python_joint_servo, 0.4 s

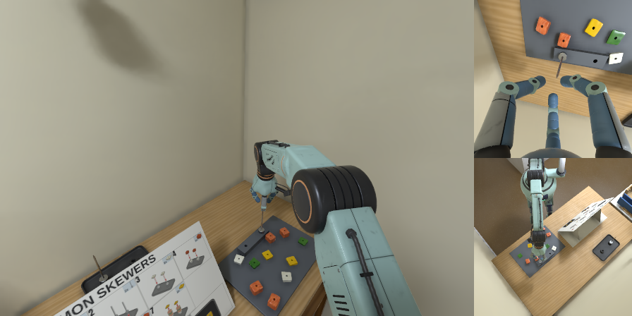R joints 3 46 60 -4 58 -103, 694 -51 188, 21 -7 -97, -19 98 -11, 29, tips 0 -22 147, 20 11 146, -19 11 147. Torso joints 317. Base. Camera 58 191 738, 87 -19 -47, -21 -98 0
arm.servo_j([0.052, 0.802, 1.040, -0.068, 1.007, -1.791])
arm.gripper.move(0.029)
arm.move_thumb(0.000, -0.022, 0.147)
arm.move_index(0.020, 0.011, 0.146)
arm.move_middle(-0.019, 0.011, 0.147)
torso.move(0.317)
base.move(0.000, 0.000, 0.000)

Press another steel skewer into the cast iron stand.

arm.servo_j([0.049, 0.865, 1.106, -0.077, 0.880, -1.777])
arm.move_thumb(0.000, -0.023, 0.147)
arm.move_middle(-0.019, 0.011, 0.146)
